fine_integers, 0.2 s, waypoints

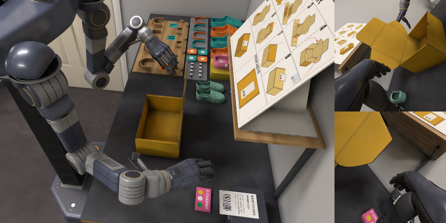R 525 -282 889, 49 23 -84, 69 49 54, 85, tips 15 -2 125, 21 99 125, 4 97 126, -13 96 122, -27 94 107. L 369 213 913, 56 -18 -81, -39 81 -45, 94, tips 15 8 124, 21 -101 126, 4 -101 126, -13 -101 121, -28 -101 104. Base. Camera 467 -688 1618, -7 68 -73, 99 12 2
52482,-28170,88926,12898,24015,6407,8515,1528,-216,12470,2107,9866,12546,365,9733,12561,-1253,9564,12237,-2679,9422,10724,36861,21271,91265,-7076,24803,-4636,9370,1520,752,12411,2076,-10133,12567,369,-10104,12564,-1264,-10104,12141,-2805,-10059,10438,0,0,0

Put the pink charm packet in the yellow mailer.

54438,-29174,85394,7607,27927,4284,9600,1527,-1026,12363,2109,10391,12524,370,10350,12526,-1254,10535,12112,-2798,10341,10337,36889,21260,91256,-7077,24807,-4636,9380,1514,744,12404,2069,-10131,12578,436,-10017,12557,-1259,-10110,12138,-2811,-10029,10430,-35,-26,-2
